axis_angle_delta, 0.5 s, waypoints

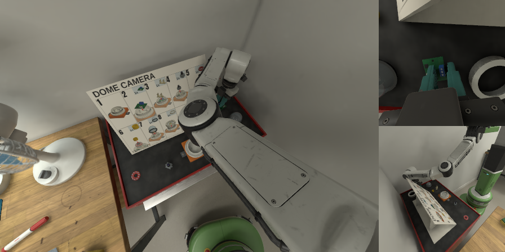R 873 -55 20, -7 12 -99, 89 47 0, 21. Base. Head -11 64. Camera 503 183 571, 43 -8 -90, -19 -98 0

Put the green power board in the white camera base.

position: 0.0 0.0 0.0; gripper: 0.6
base: 0.0 0.0 0.0
head: 0.0 -0.1
